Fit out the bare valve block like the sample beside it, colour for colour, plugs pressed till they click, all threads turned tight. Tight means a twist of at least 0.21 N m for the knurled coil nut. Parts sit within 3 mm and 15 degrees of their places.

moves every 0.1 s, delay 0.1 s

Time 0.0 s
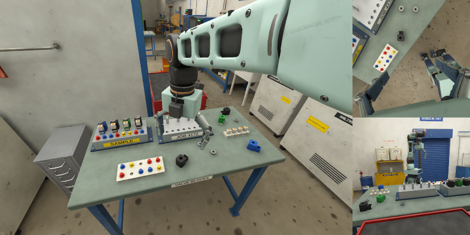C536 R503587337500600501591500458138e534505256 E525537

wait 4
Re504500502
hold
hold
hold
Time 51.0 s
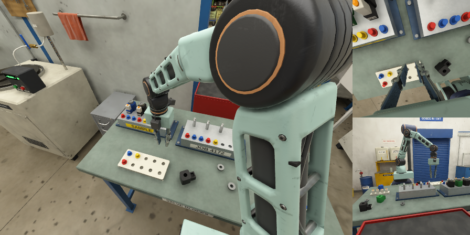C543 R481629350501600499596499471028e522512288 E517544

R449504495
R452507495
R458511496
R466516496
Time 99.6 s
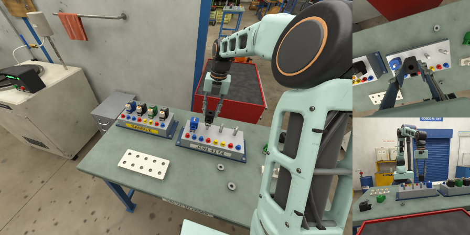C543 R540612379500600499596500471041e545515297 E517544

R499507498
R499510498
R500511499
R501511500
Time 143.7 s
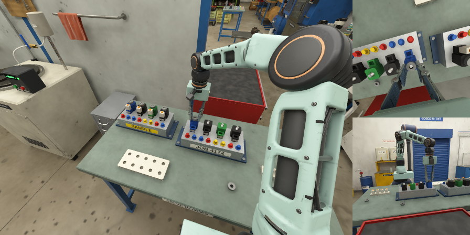C543 R523623385500600500404500529029e553524307 E517544

hold
R500500500500512500500
R500500500500534500500
R500500500500550500500
R500500500500554499500
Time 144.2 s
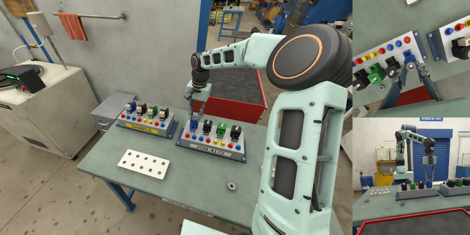C543 R523623385500600500414500550029e551524307 E517544

R500500500500555499500
R500500500500555499500
R500499500500555499500
R499499501500555499500
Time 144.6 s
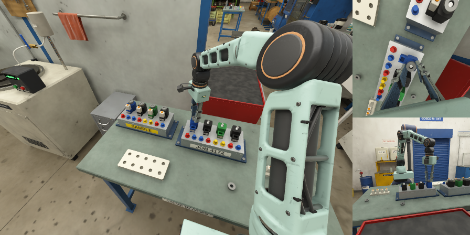C543 R524623384500600500477500597029e545522306 E517544

R499499501500555499500
R499499501500555499500
R499499501501554499500
R499499501501555499500
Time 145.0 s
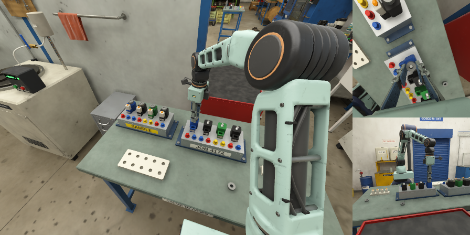C543 R524624384500600499556500583029e540521305 E517544

R500499501501554500500
R500499502501554500500
R500499502501555499500
R500498502501555499500e483500498
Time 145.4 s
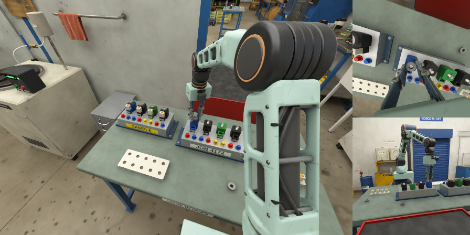C543 R524624384500600499599500515029e535520305 E517544

R500498502501555499500
R500498502501555499500
R500498502501554499500
R500498502500554499500
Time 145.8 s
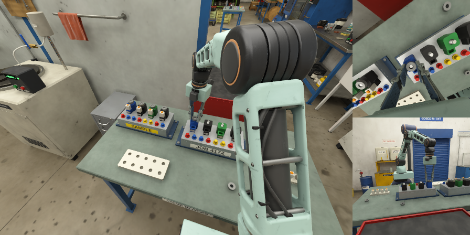C543 R523624384500600499577500436029e528521304 E517544

R500498502500555499500
R500498501501555499500
R500498501501553499500
R500497501501555499500
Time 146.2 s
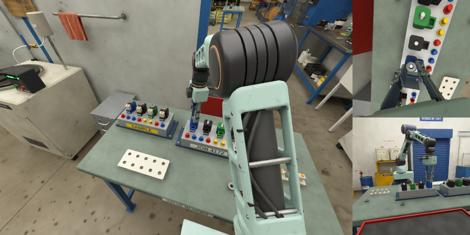C543 R523624384500600499507499400029e523521304 E517544

R500497501501555499500
R500497501501555499500
R500497501501547500500
R500497501500532500500
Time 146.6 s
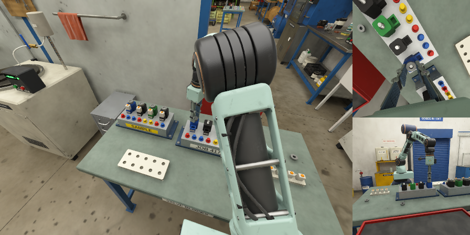C543 R524624384500600500439500421029e518522303 E517544

R499497501500518500500
hold
R499497500501501500500
hold
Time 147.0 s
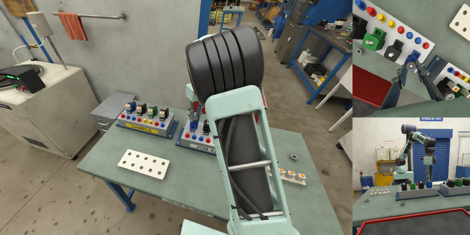C543 R524624384500600499412499453029e515523303 E517544

hold
R500500500500500500500
hold
hold
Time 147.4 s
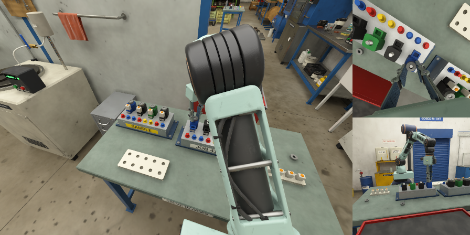C543 R524624384500600500411500454029e515523303 E517544

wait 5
R500500500500500500512
R500499500
R499497500
hold
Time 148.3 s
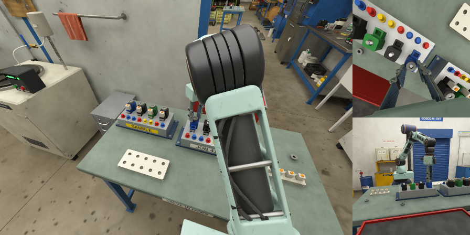C543 R524624384500600500411500454036e515523303 E517544

R500499500500494500500
R501501500500474500500
R501501500500455500500
R501500500499446500500
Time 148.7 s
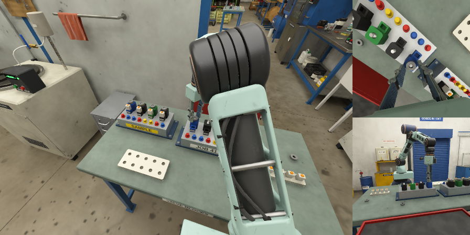C543 R524623384500600500427500432041e516523303 E517544

R500500500499445500500
R500500500500444501500
R500500500500444501500
R501500500500444500500
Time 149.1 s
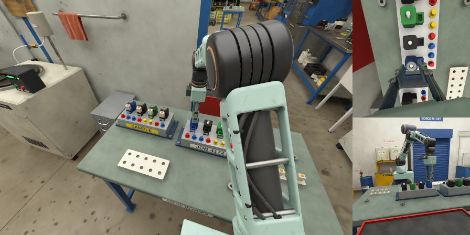C543 R524623384500600500501500400041e522521303 E517544

R500501500500445500500
R500500500499445500500
R500500500499445500500
R500501500499445501500
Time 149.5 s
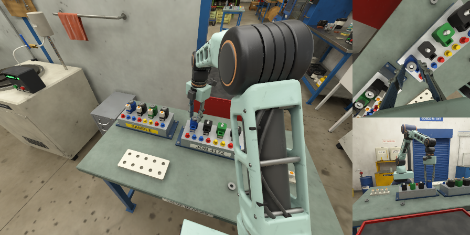C543 R524623385501600500575499433041e528521304 E517544

R500500499500444501500
R501500500500445501500
R500500500500445500500
R500500500500445500500
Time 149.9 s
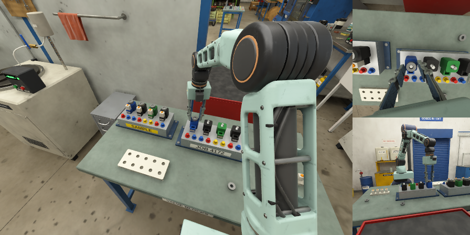C543 R524623385500600500599500511041e533520304 E517544

R500500500499445500500
R500500500499444500500
R500501500500448501500
R500501499500460501500
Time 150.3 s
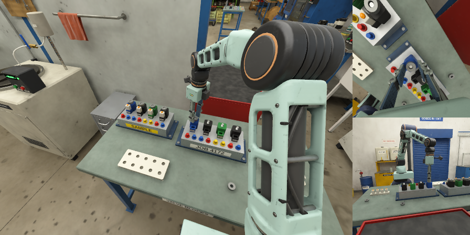C543 R523623384501600500559500581041e539521305 E517544

R500500500500475500484
R500500500500488500500
R500500500
R500500500500500500500
